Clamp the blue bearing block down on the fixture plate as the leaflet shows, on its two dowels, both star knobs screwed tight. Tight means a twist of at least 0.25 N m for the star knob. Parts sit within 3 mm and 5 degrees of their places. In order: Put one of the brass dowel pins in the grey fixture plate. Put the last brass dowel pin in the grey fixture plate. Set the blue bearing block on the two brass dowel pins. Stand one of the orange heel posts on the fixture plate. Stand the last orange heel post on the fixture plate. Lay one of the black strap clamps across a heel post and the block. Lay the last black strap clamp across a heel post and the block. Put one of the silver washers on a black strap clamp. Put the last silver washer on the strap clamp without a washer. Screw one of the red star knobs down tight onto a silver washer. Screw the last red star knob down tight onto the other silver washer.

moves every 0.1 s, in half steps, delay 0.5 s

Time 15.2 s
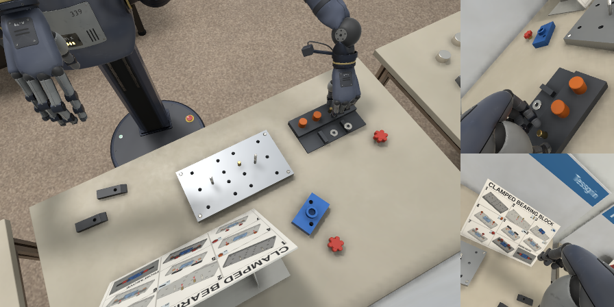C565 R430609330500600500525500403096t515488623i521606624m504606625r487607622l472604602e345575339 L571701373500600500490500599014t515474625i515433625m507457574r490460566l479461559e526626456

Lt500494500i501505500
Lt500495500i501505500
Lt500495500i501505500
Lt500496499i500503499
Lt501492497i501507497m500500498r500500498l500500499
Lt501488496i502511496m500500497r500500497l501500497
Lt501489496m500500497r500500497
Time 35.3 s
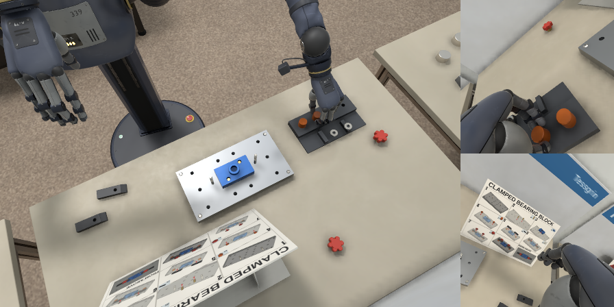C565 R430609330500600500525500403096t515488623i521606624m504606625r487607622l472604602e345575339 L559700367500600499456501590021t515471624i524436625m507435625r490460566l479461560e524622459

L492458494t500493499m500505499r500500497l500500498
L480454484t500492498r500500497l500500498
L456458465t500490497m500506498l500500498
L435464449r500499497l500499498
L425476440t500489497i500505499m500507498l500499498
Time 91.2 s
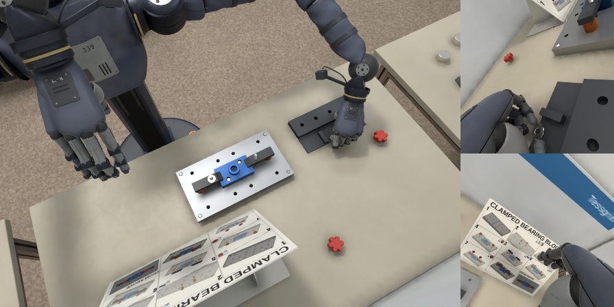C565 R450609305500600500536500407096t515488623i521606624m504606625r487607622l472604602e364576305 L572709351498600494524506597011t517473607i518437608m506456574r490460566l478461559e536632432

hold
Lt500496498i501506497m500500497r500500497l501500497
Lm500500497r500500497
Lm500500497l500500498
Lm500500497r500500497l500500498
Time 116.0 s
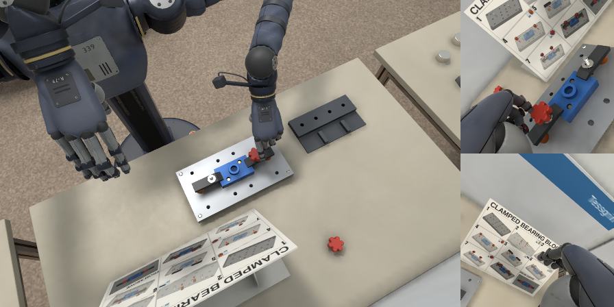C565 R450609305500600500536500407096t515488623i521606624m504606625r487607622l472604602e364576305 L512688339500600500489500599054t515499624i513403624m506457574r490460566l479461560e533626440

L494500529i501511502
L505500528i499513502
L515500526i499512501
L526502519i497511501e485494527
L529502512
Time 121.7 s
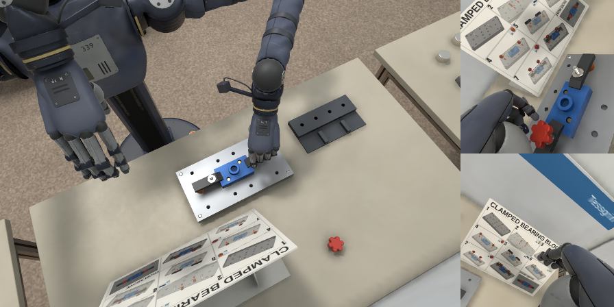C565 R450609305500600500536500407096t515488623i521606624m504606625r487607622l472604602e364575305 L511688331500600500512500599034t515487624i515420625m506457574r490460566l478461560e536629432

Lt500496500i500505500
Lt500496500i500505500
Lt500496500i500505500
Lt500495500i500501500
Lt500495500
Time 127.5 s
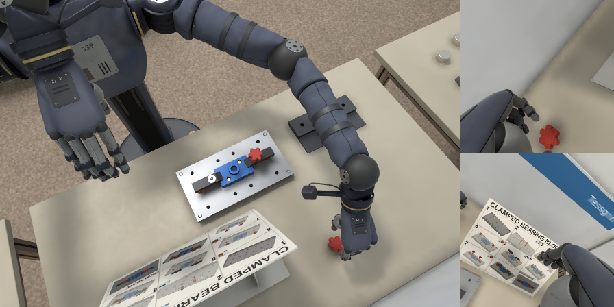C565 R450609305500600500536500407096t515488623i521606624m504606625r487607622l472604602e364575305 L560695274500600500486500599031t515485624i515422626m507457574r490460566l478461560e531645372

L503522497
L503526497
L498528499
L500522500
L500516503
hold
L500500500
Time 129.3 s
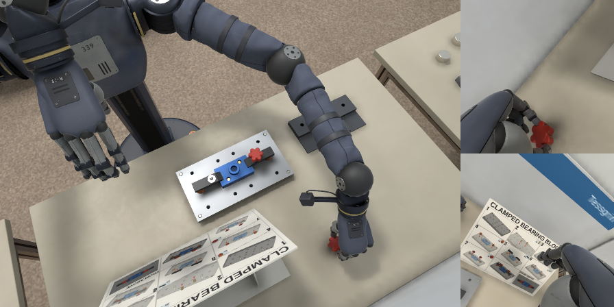C565 R450609305500600500536500407096t515488623i521606624m504606625r487607622l472604602e364575305 L561703274500600501485499599017t515475625i515431626m507457574r490460566l478461560e530648371

L497486500i501510497m500500497r500500497l500500498
L497470500t501493499i500506499m500500497r500500497l500500498
L492448506t501494499i500505499m500500497r500500497l500500498
L483430511500502500500m500500497r500499498l500499498
L463422519500506500500i501507499
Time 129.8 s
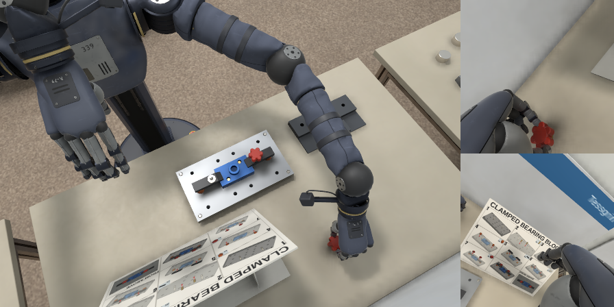C565 R450609305500600500536500407096t515488623i521606624m504606625r487607622l472604602e364575305 L561703274500600501485499599016t515476624i516434625m507457571r490460563l479461557e530648371

L447424529500508500500m500499498l500499499
L432434537499510502500r499499499e522474552
L423446542500512503500t500492498i501508498e519474549
L417460546502512501500t500491498i501509497m500500499r500499498l500499499
L413472547502512501500t500489498i501511497m500500498r500499498
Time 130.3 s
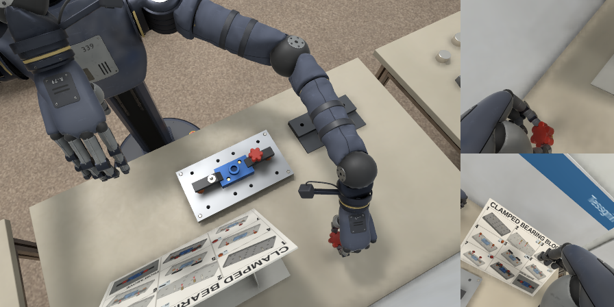C565 R450609305500600500536500407096t515488623i521606624m504606625r487607622l472604602e364575305 L554686277501600500488500599016t515476624i515433626m507456566r490459559l479460553e533642376

L411480548502514501500t501488497i501511497l500499498
L409486549502514501500t502487497i502512497r500499499
L409492549502514501500t501487497m500499499
L409498549502514501500r500499499
L409502549500512503500
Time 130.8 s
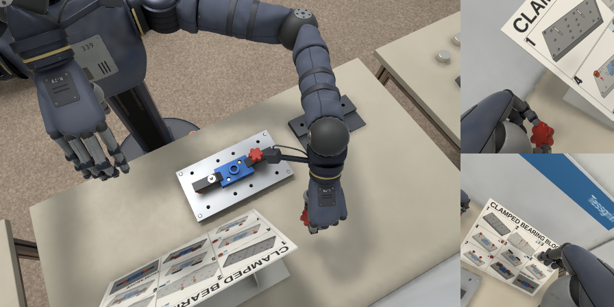C565 R450609305500600500536500407096t515488623i521606624m504606625r487607622l472604602e364575305 L535674287501600500498500600016t515476624i515434625m507456564r490458557l478459552e538637390

L409504549500512503500
L409510549502514501500
L411516548503514503500
L417518546502512501500e500496503
L426522542502512501500
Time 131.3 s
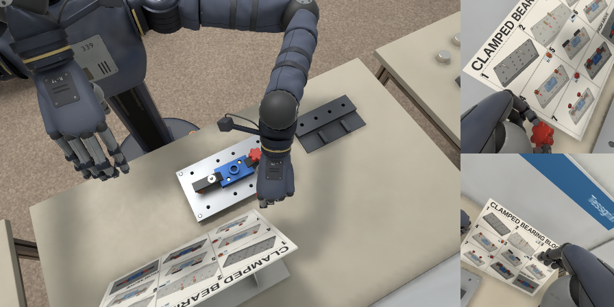C565 R450609305500600500536500407096t515488623i521606624m504606625r487607622l472604602e364575305 L510672301501600499510500599016t515475624i515434625m507455563r490457556l478458551e539636400

L443524531502508501500
L462524520502506501500t501489498i501511498
L481522510t501491498i501509498
L495518503t500495499i500506499
L500512500m500501502r500501501l501501501
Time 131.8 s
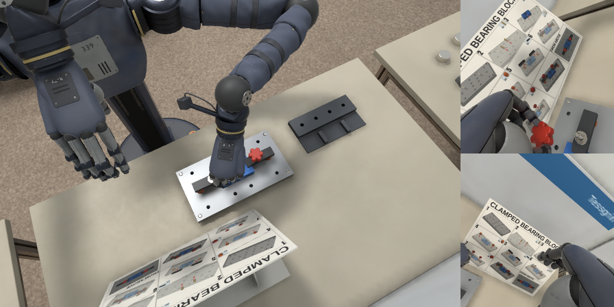C565 R450609305500600500536500407096t515488623i521606624m504606625r487607622l472604602e364576305 L486676314501600500522500598016t515475624i515434625m507455563r490457556l478458551e539636402

Lt501495499r500501502l501501502
Lm500501502
hold
hold
L498500499497500500500
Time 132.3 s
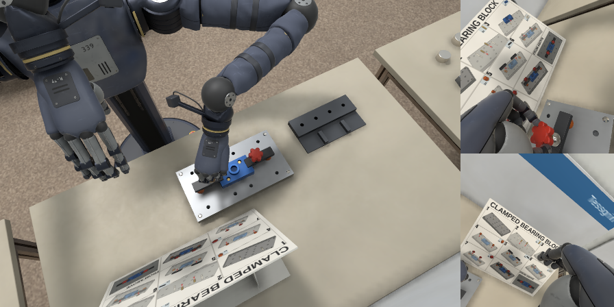C565 R450609305500600500536500407096t515488623i521606624m504606625r487607622l472604602e364575305 L481682316500600501525499597017t515476624i515433626m507455563r490457556l478458551e539638401

L496504499494500501500
L497508500496500499500
L500508500
L500510500
L500510500
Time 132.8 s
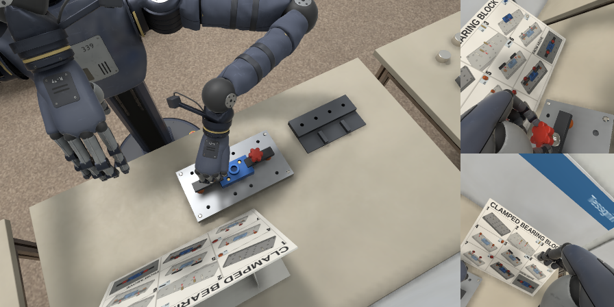C565 R450609305500600500536500407096t515488623i521606624m504606625r487607622l472604602e364575305 L481682316500600500525500597016t516476624i515433626m507456565r490458558l479459553e539638401

L500510500t499494499m500500501r500500501l500500501
L500508500
L500508500
L500508500
L500506500
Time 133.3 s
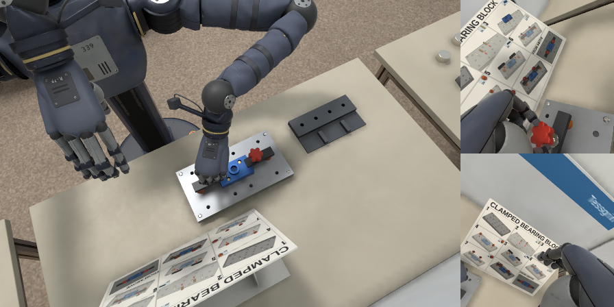C565 R450609305500600500536500407096t515488623i521606624m504606625r487607622l472604602e364576305 L481684316500600498525502597016t516476624i515433626m507456565r490458558l479459553e539639402

hold
hold
L502500510t500497499i501503499
L505502519502500501500t500501500i500501500
L506502524503500500500t500503500i500500499
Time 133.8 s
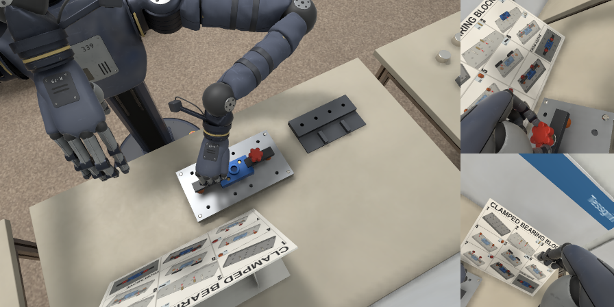C565 R450609305500600500536500407096t515488623i521606624m504606625r487607622l472604602e364575305 L481687316500600498525502597016t515476624i515433626m507456565r490458559l478459553e539640402

L507502526t500505500i500502499
L510502529503500500500t500505500i501504499
L507502529504498501500t500508500i501502499m500500502r500501502l500500501
L497504529t500515501i501499499m500501505r500500502l500501504
L487504528t500520500i502495499m499500506r500500502
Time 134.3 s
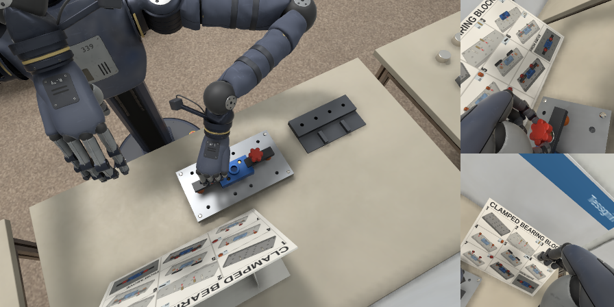C565 R450609304500600500535500406096t515488623i521606624m504606625r487607622l472604602e364575305 L481686318500600498525502597021t515476624i514425627m507456566r490458559l478459553e539639405

L484502531t501514500m499500505r500500502l500501504
L489500532i503504501m500500504
L498500530t500501500i502508502r500500502
L508500528i500511502r500500502l501500501
L518500523i499512502
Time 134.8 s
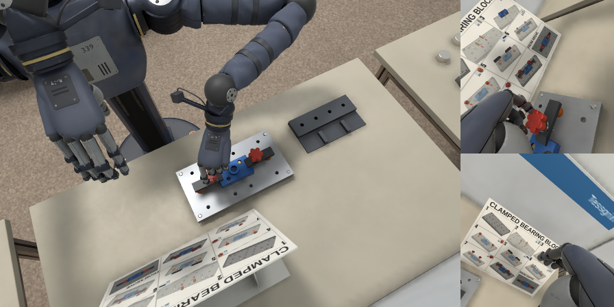C565 R450609304500600500536500407096t515488623i521606624m504606625r487607622l472604602e364576305 L481687325500600500524500597051t515495624i514402624m506457571r490458561l478460557e539638409

L528500516i498512502r500500502
L533502504i498508501r500501501
L531500494i497504500r500501501
L526500485i497501500r500501501
L518500479i496498500
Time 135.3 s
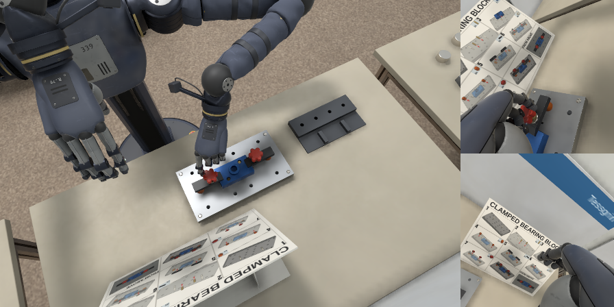C565 R449609305500600500536500407096t515488623i521606624m504606625r487607622l472604602e364576305 L481687331500600500525500597052t515498624i519406625m507457574r490458564l479461559e539636416

L509500474500500500500i497493500
L499500470i498491499
L488500471i499489499
L480500478i500488498
L470500486i502488498
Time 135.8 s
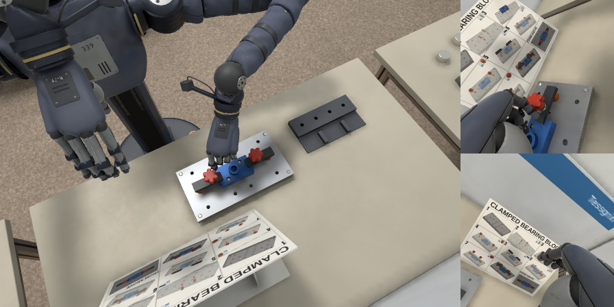C565 R450609305500600500536500407096t515488623i521606624m504606625r487607622l472604602e364575305 L488687329500600500525500597046t515498624i515418626m507457574r490460566l479461559e538635420

L463500495i503491498
L465498507i504496500
L472498515i504500501
L481500523i503503501
L488500527i503506501
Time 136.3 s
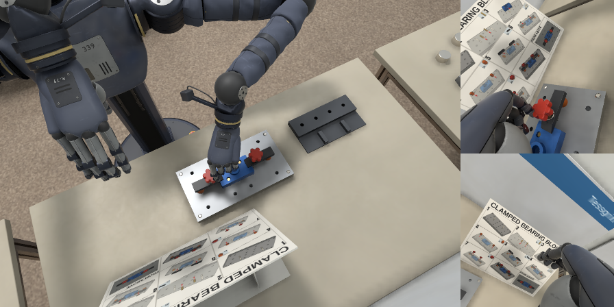C565 R450609305500600500536500407096t515488623i521606624m504606625r487607622l472604602e364575305 L485687323500600500524500597053t515498624i512405624m507457574r490460566l479461559e539638412

L498500527i502508502
L509500526i500509502
L518500523i499511502
L527500515i499512502
L535502505i498510501
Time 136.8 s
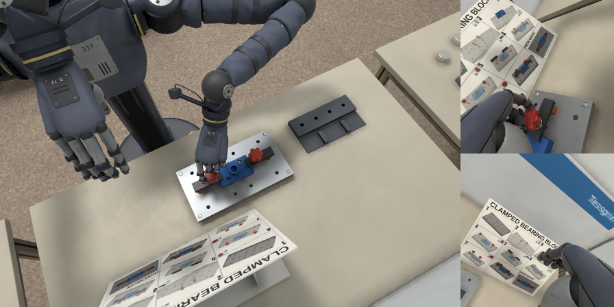C565 R450609305500600500535500407096t515488623i521606624m504606625r487607622l472604602e364575305 L479687328500600500524500597055t515498624i517400624m507457574r490460566l479461559e539638411

L534502494
L526500485i497502500
L519500477i497499500
L510500472i496496499
L503500471i496492499
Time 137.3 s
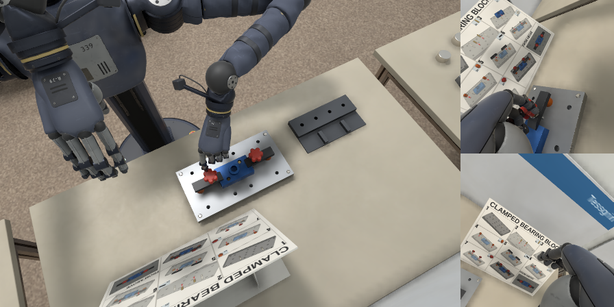C565 R450609305500600500536500407096t515488623i521606624m504606625r487607622l472604602e364576305 L484687332500600500525500597050t515498624i519411626m507457574r490460566l479461559e538635420

L492500472i496489498
L482500475i498486498
L470500483i500485498e501506464
L461498493i501488499
L466498506i503495500
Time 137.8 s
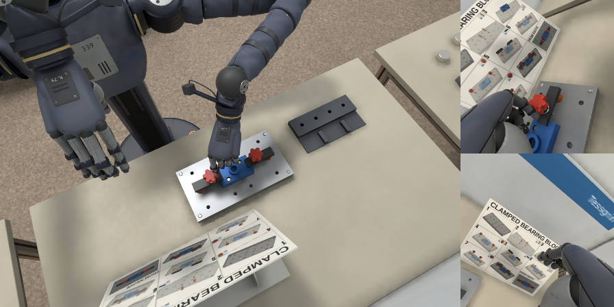C565 R450609305500600500536500407096t515488623i521606624m504606625r487607622l472604602e364575305 L488687327500600501525499597046t515498624i514419626m507457574r490460566l479461559e539636417

L473498514i504499501
L482500521i504503501
L491500526i503506502
L500500528i502509502
L507500526i500512502
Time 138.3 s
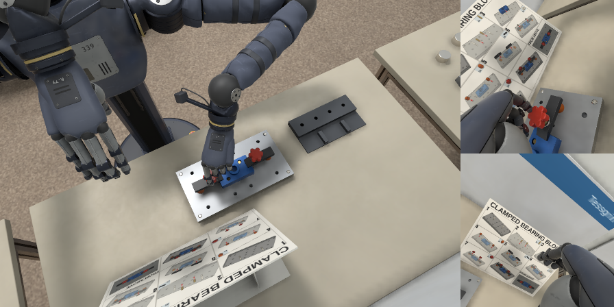C565 R450609304500600500535500407096t515488623i521606624m504606625r487607622l472604602e364575305 L482687324500600500524500597055t515498624i512400624m507457574r490460566l479461559e539638410

L509500518i499514502
Li498513501
Li498510501
Li497506500
hold
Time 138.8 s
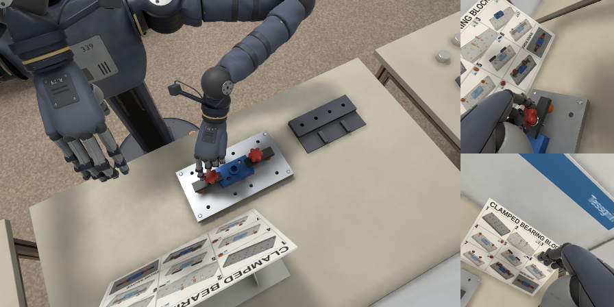C565 R449609305500600500535500406096t515488623i521606624m504606625r487607622l472604602e364575305 L480687330500600500525500597055t515498624i518400624m507457574r490460566l479461559e539637414

Li497501500
Li498499500
Li498497500
Li498496500
L510500501i498495500
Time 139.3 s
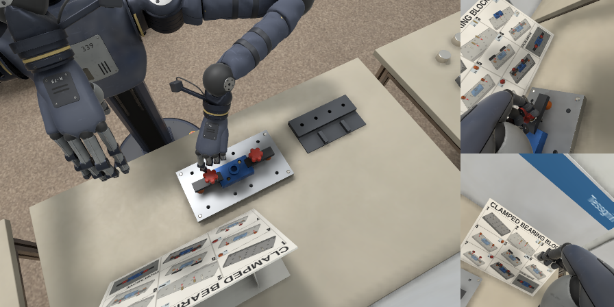C565 R450609305500600500536500407096t515488623i521606624m504606625r487607622l472604602e364575305 L480687331500600500525500597048t515498624i516413626m507457574r490460566l479461559e539637416

L519500505i498495499
L527500505i497494499
L533500499
L530500489i497494499
L525500479
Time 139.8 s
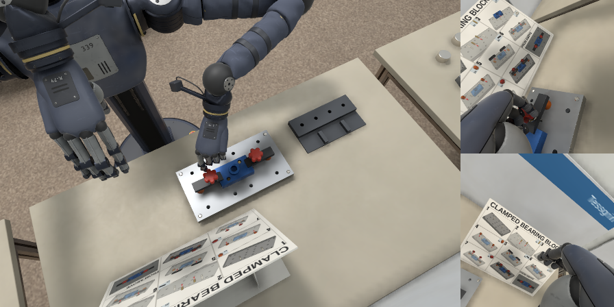C565 R450609305500600500536500407096t515488623i521606624m504606625r487607622l472604602e364575305 L480687331500600500525500597049t515498624i516412626m507457574r490460566l479461559e539636416

L517500473i498492498
L507500470i499492498
L496500471i500491498
L485500474i501490499
L475498479i503491499
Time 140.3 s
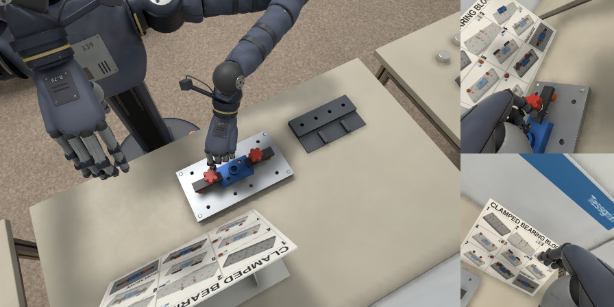C565 R450609305500600500536500407096t515488623i521606624m504606625r487607622l472604602e364575305 L487687331500600501525499597050t515498624i514411626m507457574r490460566l479461559e538635420

L471498488
L470498498i504498500
L471500510i504501500
L476500516i503503501
L484500523i503505501
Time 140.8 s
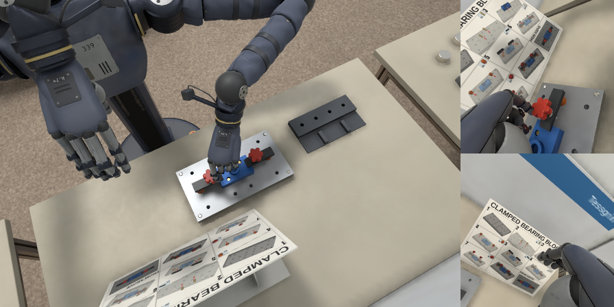C565 R450609305500600500536500407096t515488623i521606624m504606625r487607622l472604602e364575305 L485688324500600501524500597054t515498624i512403624m507457574r490460566l479461559e539638413

L494500526i502507502
L503500528i501509502
L512500526i500510502
L522500521i499511502
L531500510i498511501
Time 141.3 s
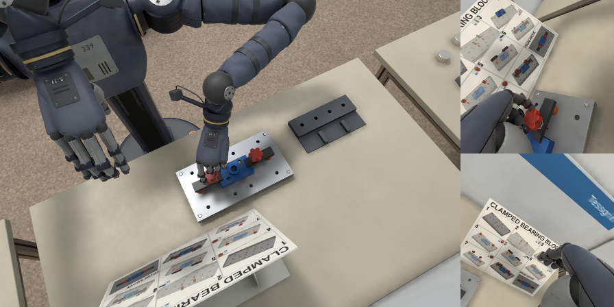C565 R450609305500600500535500407096t515488623i521606624m504606625r487607622l472604602e364575305 L480687326500600500524500597055t515498624i516400624m507457574r490460566l479461559e539639411

L531502500i498507501
L530502489
L525500482i497500500
L518500476i497498499
L507500472i496495499
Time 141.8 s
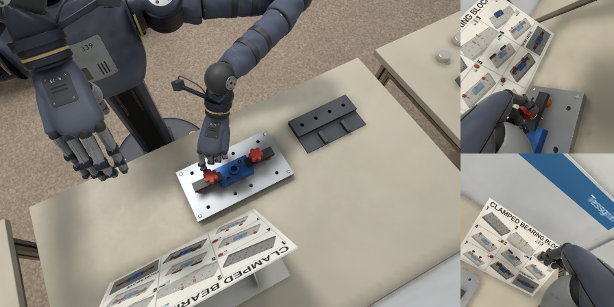C565 R450609305500600500536500407096t515488623i521606624m504606625r487607622l472604602e364575305 L483687332500600500525500597049t515498624i519412626m507457574r490460566l479461559e539636419

L499500470i496492499
L489498473i497489499
L478498476i499486498
L468500486i500485498
L460500498i502488498e501504474
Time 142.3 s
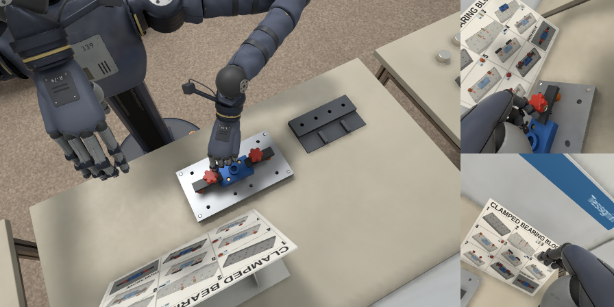C565 R450609305500600500536500407096t515488623i521606624m504606625r487607622l472604602e364575305 L488688327500600501525499597046t515498624i515418626m507457574r490460566l479461559e539636418

L465498507i503495500
L474498515i504500501
L484500526i504504501
L494500529i503508502
L504500527i501510502
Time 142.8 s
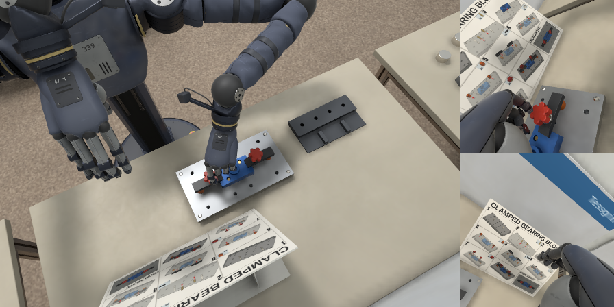C565 R450609304500600500536500407096t515488623i521606624m504606625r487607622l472604602e364575305 L484688324500600501524499597054t515498624i511402624m507457574r490460566l479461559e539638410

L506492521i499510502
L507476514i499513502
L506470492i498514502
L504484464i498511501
L502496442i498501500
